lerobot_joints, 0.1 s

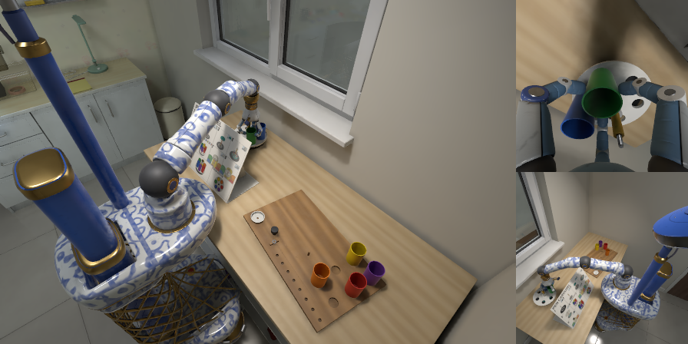R joints -23 70 11 42 -10 70 -68, 627 289 841, -2 0 -100, -15 99 0, 52, tips 0 -34 137, 29 17 136, -29 18 136. Torso joints 536. Base. Camera -59 -617 1675, 45 55 -70, 78 -63 0
{"j1.pos": -23.1, "j2.pos": 69.9, "j3.pos": 10.6, "j4.pos": 42.5, "j5.pos": -10.1, "j6.pos": 69.6, "j7.pos": -68.3, "grip.pos": 36, "thumb_x.pos": 0.0, "thumb_y.pos": -34.0, "thumb_z.pos": 137.0, "index_x.pos": 29.1, "index_y.pos": 17.3, "index_z.pos": 135.9, "middle_x.pos": -28.6, "middle_y.pos": 17.7, "middle_z.pos": 136.2, "t1.pos": 536.1, "forward.pos": 0.0, "left.pos": 0.0, "turn_left.pos": 0.0}

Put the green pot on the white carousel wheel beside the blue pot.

{"j1.pos": -23.1, "j2.pos": 69.9, "j3.pos": 10.5, "j4.pos": 42.4, "j5.pos": -10.1, "j6.pos": 69.6, "j7.pos": -68.3, "grip.pos": 39, "thumb_x.pos": 0.0, "thumb_y.pos": -36.2, "thumb_z.pos": 139.7, "index_x.pos": 30.6, "index_y.pos": 17.9, "index_z.pos": 139.0, "middle_x.pos": -30.1, "middle_y.pos": 18.3, "middle_z.pos": 139.3, "t1.pos": 536.1, "forward.pos": 0.0, "left.pos": -0.1, "turn_left.pos": 0.0}
